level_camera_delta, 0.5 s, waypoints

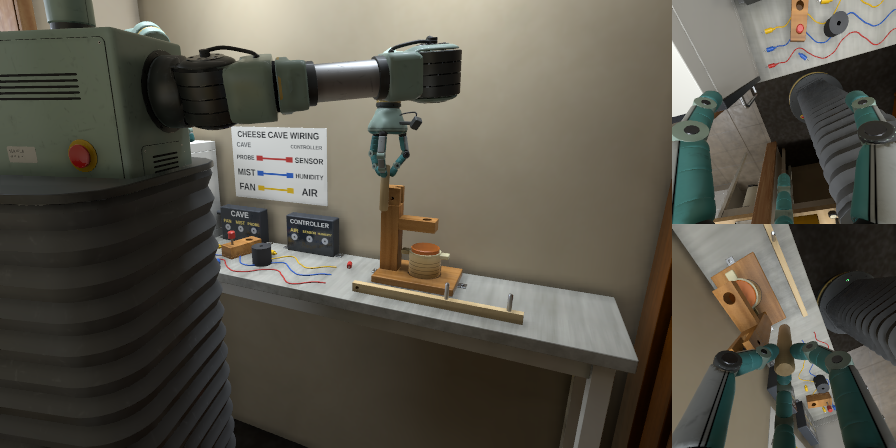R 122 156 1008, -2 100 -5, -99 -2 -14, 16, tips 0 -15 146, 14 8 146, -14 8 146. L -469 79 1128, 0 100 0, 98 0 -18, 142, tips 0 82 147, 71 -41 147, -71 -41 147. Base. Camera 1296, 0 28 96, 100 1 0

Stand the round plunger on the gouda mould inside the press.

R615514519506500499485t500516492i480488488m520488488 L500500501 B500500500
